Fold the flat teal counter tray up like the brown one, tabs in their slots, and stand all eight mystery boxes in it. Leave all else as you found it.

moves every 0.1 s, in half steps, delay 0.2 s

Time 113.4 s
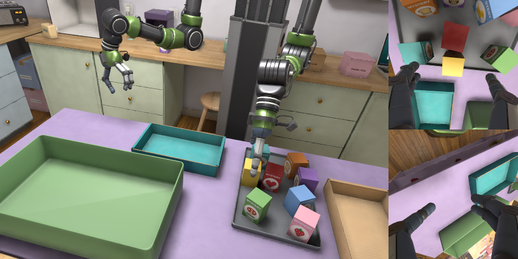C535 R434609471528589463582458461065t500458641i512540642m488540642e496575538 L550618392500600500475500403116t500567646i512434647m488434647e596575484

L501502502t500488500i500511500m500511500
L501502502t500489500i500511500m500511500
L501502502t500496500i500510500m500504500
L501502502t500496500i500504500m500504500
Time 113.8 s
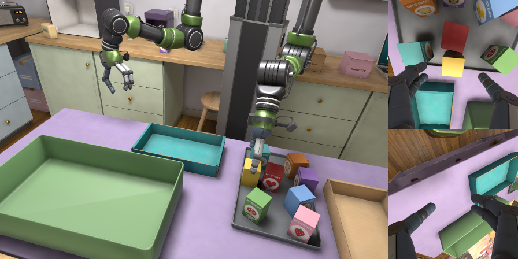C535 R434609471528589463582458461065t500458641i512540642m488540642e496575538 L550618392500600500475500403090t500553646i512446647m488447647e596575484

L501502502t500496500i500504500m500504500
L501502502i500501500m500503500
L501502502t500498500i500502500m500502500
L501502502t500496500i500503500m500503500
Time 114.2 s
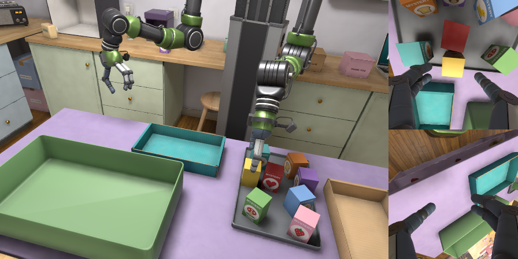C535 R434609471528589463582458461065t500458641i512540642m488540642e496575538 L550619392500600500475500403078t500548646i512453647m488452647e596575484

L501502502t500490499i500508499m500508499
L501502502t500498500i500501500m500502500
L501502502t500503500m500499500
hold
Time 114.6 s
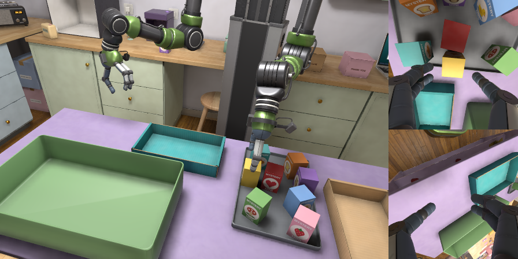C535 R434609471528589463582458461065t500458641i512540642m488540642e496575538 L550619392500600500475500403067t500541645i512458647m488457646e596575484

L501502502i500498500
hold
hold
hold
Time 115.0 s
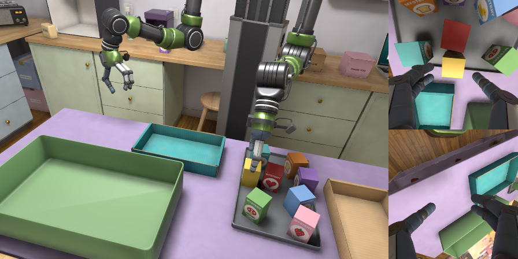C535 R434609471528589463582458461065t500458641i512540642m488540642e496575538 L550620392500600500475500403074t500546646i512455647m488455647e597575484

L503516501t500496500i500504500m500504500
L503534501t500495500m500505500
L503546501501500497500i500505500
L503546501t500495500i500505500m500505500
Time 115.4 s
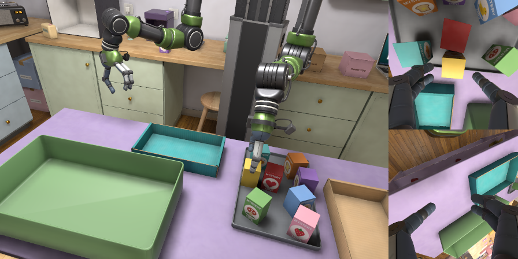C535 R434609471528589463582458461065t500458641i512540642m488540642e496575538 L550622392500600500475500403069t500544646i512457647m488457647e597575484

L503534501t500495500i500505500m500505500
Lt500495500i500505500m500505500
Lt500495500i500505500m500505500
Lt500495500i500505500m500505500
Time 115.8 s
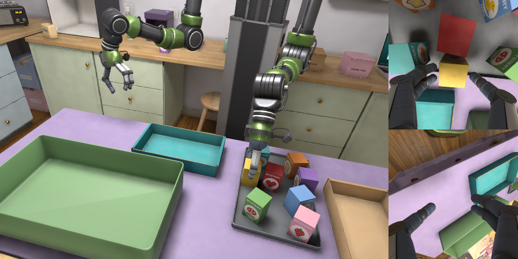C535 R434609471528589463582458461065t500458641i512540642m488540642e496575538 L550628392501600500475501403058t500538646i512462647m488463647e597575484

Lt500495500i500505500m500505500
L501494502t500495500i500505500m500505500
L501468502t500495500i500506500m500505500
L501434502t500499500i500502500m500501500
